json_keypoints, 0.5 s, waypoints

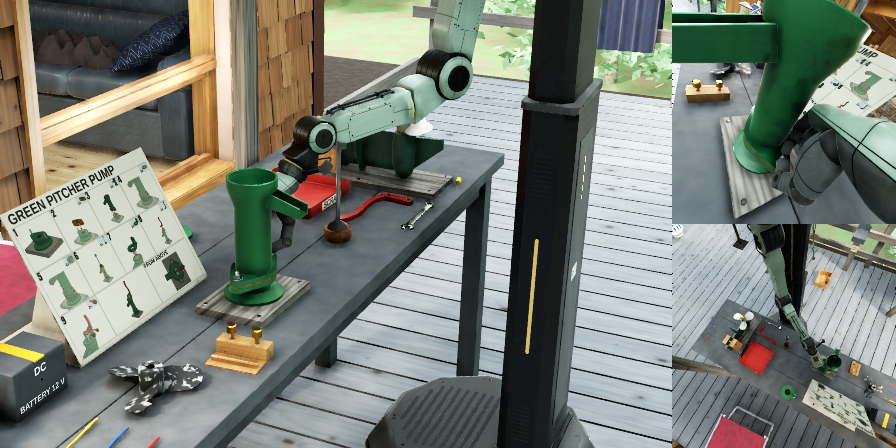R 344 490 858, -16 18 -97, 72 69 1, 0, tips 23 42 129, 25 68 131, 8 52 78, -13 50 70. Base. Camera -607 2273 1761, 38 -84 -38, -91 -41 1
{"arm": {"points": [362.6, 468.9, 974.7, 336.3, 483.0, 858.0, 350.8, 496.9, 858.2], "thumb": [23.0, 41.9, 128.9], "index": [24.8, 68.3, 131.2], "middle": [8.3, 52.0, 78.4], "ring": [-13.3, 49.8, 70.1]}, "base": [0.0, 0.0, 0.000]}

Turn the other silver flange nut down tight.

{"arm": {"points": [356.6, 464.7, 963.1, 333.7, 484.3, 846.5, 351.1, 494.0, 846.4], "thumb": [24.4, 61.7, 117.9], "index": [28.5, 48.8, 118.3], "middle": [8.3, 53.1, 76.2], "ring": [-13.3, 50.3, 68.5]}, "base": [-0.1, 0.0, 0.000]}
